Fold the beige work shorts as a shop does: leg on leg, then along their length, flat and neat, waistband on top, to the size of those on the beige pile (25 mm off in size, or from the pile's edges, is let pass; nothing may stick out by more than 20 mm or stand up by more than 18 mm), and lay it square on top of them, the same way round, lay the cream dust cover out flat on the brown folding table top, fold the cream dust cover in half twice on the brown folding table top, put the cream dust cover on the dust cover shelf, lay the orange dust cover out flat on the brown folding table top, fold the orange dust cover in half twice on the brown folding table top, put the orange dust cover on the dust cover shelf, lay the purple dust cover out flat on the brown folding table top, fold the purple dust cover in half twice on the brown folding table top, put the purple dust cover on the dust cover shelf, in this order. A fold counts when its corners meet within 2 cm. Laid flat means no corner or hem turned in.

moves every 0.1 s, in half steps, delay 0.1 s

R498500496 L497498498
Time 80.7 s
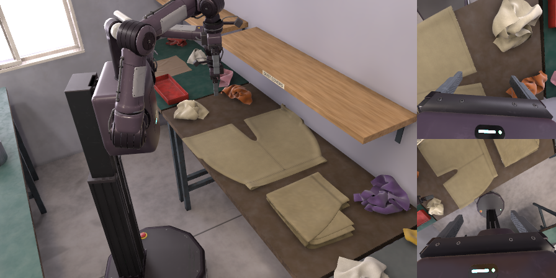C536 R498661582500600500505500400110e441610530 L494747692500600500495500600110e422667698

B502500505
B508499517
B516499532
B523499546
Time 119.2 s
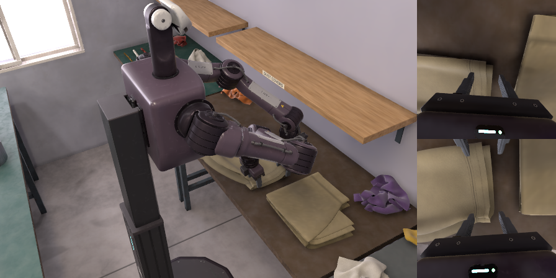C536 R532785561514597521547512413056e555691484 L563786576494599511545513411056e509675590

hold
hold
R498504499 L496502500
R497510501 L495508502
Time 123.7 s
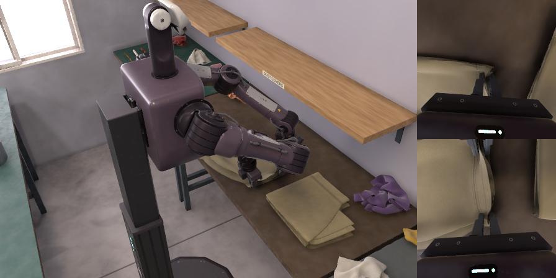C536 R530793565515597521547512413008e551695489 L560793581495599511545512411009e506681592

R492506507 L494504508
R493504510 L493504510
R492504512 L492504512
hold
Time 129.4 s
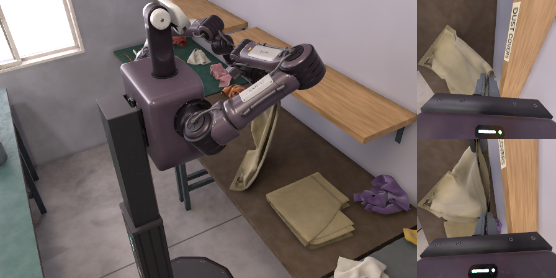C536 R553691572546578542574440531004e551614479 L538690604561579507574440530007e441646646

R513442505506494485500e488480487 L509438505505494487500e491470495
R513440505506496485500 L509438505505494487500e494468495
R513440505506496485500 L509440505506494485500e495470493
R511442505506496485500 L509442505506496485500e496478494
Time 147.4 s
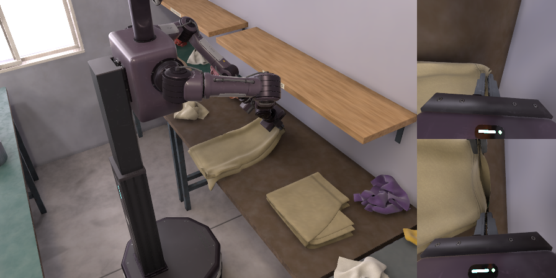C536 R570773639545578544570439535004e539668549 L555774670563577510570438535007e463669697

R508512506 L506510505e501522494
R514520512 L514520512e504534488
R521528515e489534521 L521526515500498500500e509534482
R526530515e486544515 L526526515
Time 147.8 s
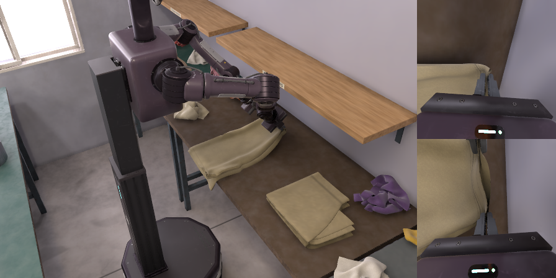C536 R573777641545578544570439536004e537673552 L557777672563577510571438535007e464674695

R528528516501498498500 L526526515
R529526514 L526524515
R527526513 L526524515
R529524514 L528524516
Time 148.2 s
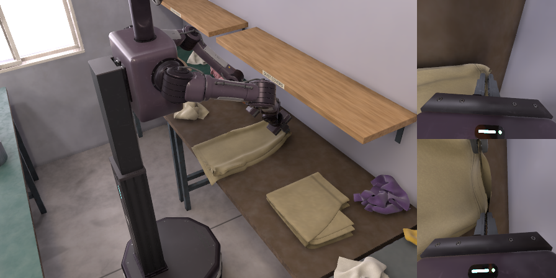C536 R580784644545577544570438536004e534680558 L564784676563577510570438535007e467679689

R529522514 L527522513
R521516511 L520514510
R511508505 L513508506
R504502502 L505502503
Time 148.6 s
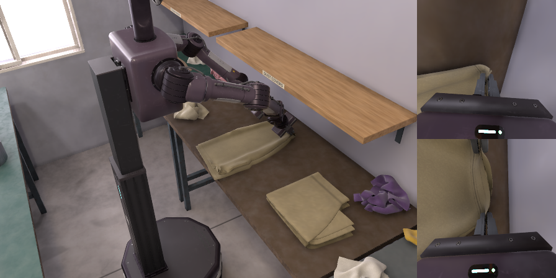C536 R585789647545577544570439536004e531685563 L569788679563577510570438535007e470684684

hold
hold
L498498499
R497496496 L496498498
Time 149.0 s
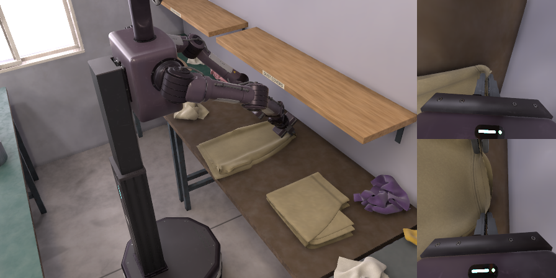C536 R585789648545577544570438536004e530685563 L570789679563577510570438535007e470684683

R488490492 L487490494
R478480487 L476480490
R464470482 L462470481
R454464477e521466468 L452464476e485468535
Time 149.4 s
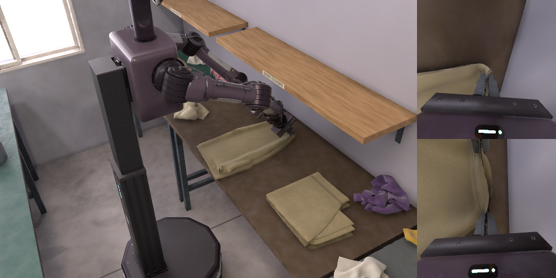C536 R581785645546577544570438536004e534681558 L565785676563577510570438535006e467681689

R450460475 L451460473
R451460473 L453460474
R453460474 L454458477
R454458477 L455458478
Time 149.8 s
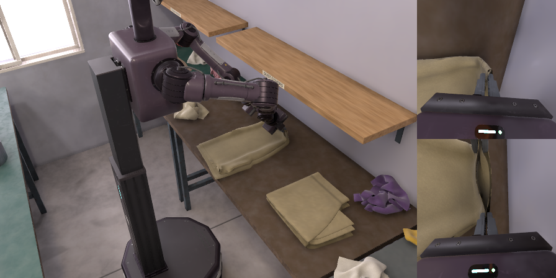C536 R570777640546577544570438536004e538674549 L555776671563577510570438535006e461673697

R454456479 L455458478499500502500
R455456478499500502500e507472477 L455458478e481474520
R455456478498500504500e506472479 L455458478499500502500e483474516
R457456478498500504500e505476478 L456456476498500504500e481478515
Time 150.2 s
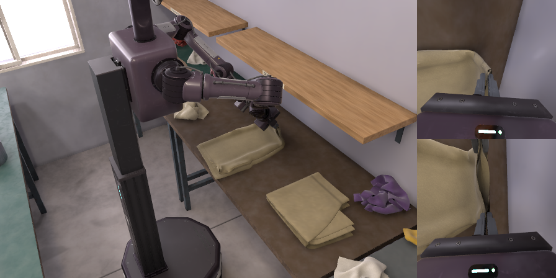C536 R561767635544578544571439536004e539667541 L545767666562578510571439536006e456667703

R457456478498500504500e503478477 L458454477497500505500e481478515
R459454479498500504500e502478479 L459454479e482478513
R461450480498500504500e501478480 L459450479498500504500e482474513
R463450479497500505500e501476480 L461448480497500505500
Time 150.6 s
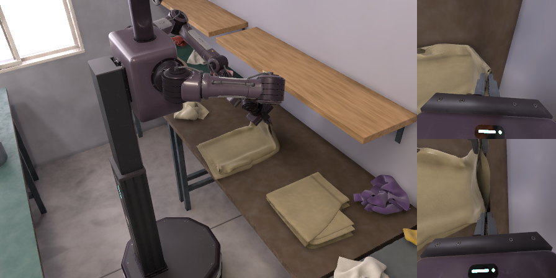C536 R552757630542580543572442537004e540662536 L536757661560580508573442537006e451661706

R465446480497502505500 L464446482497500505500
R469444482497500505500 L466446483497500505500
R470444485496500504500 L468444484499500506500
R471444487496500504500 L471444483499500506500
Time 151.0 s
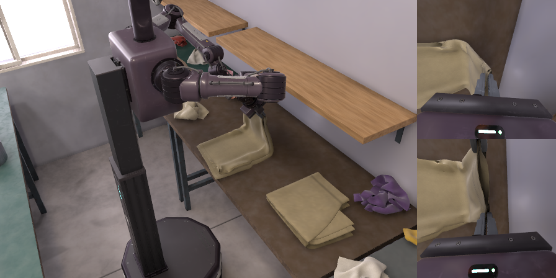C536 R545745627539582541575446538004e540656531 L528745658556582507575445538006e447656709

R471442486497500505500e502468496 L472442484496500507500
R474440485497500505500e498464495 L473440487496500507500
R475440487497500505500e497466496 L474440489497498505500
R477440488496500507500 L476440490497498505500
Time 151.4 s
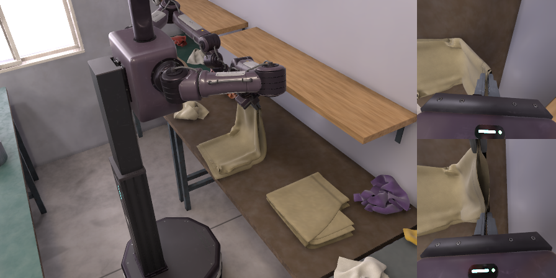C536 R539732624536585540577449539004e539649530 L523732655553585505577450539006e445649709

R480438490 L480438490497500505500
R484436492496500503500 L485436490e496462496
R489434495 L490436493
R491434496 L493434496
